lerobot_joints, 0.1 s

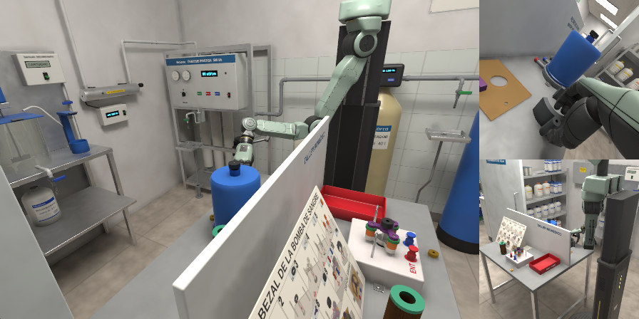R joints 56 20 81 42 -83 -67, 515 -375 69, 14 3 -99, 96 22 14, 46, tips 19 24 149, 30 88 150, 8 89 150, -13 48 79. Torso joints 705. Base. Camera 1381 85 576, -80 -46 -38, -47 88 -5
{"j1.pos": 56.0, "j2.pos": 20.0, "j3.pos": 81.1, "j4.pos": 41.7, "j5.pos": -83.5, "j6.pos": -67.4, "grip.pos": 40, "thumb_x.pos": 19.1, "thumb_y.pos": 23.5, "thumb_z.pos": 149.1, "index_x.pos": 30.5, "index_y.pos": 88.2, "index_z.pos": 150.3, "middle_x.pos": 8.0, "middle_y.pos": 88.8, "middle_z.pos": 149.7, "ring_x.pos": -13.3, "ring_y.pos": 48.4, "ring_z.pos": 79.5, "t1.pos": 705.2, "forward.pos": 0.0, "left.pos": 0.0, "turn_left.pos": 0.0}

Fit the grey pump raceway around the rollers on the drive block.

{"j1.pos": 56.0, "j2.pos": 19.8, "j3.pos": 80.6, "j4.pos": 41.8, "j5.pos": -82.8, "j6.pos": -68.0, "grip.pos": 40, "thumb_x.pos": 19.1, "thumb_y.pos": 23.6, "thumb_z.pos": 149.1, "index_x.pos": 30.5, "index_y.pos": 88.1, "index_z.pos": 150.3, "middle_x.pos": 7.9, "middle_y.pos": 88.2, "middle_z.pos": 149.7, "ring_x.pos": -13.3, "ring_y.pos": 48.4, "ring_z.pos": 79.6, "t1.pos": 705.2, "forward.pos": 0.0, "left.pos": 0.0, "turn_left.pos": 0.0}
